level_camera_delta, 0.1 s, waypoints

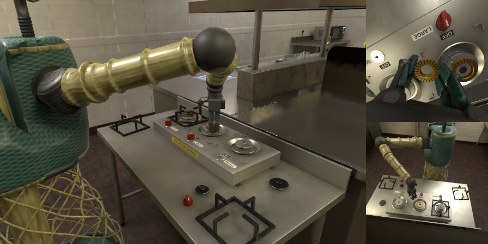R 138 496 1129, 0 100 0, 16 0 99, 52. Base. Camera 1475, -1 38 92, 100 3 0

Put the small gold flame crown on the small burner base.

R574499454500497499490 B500500500
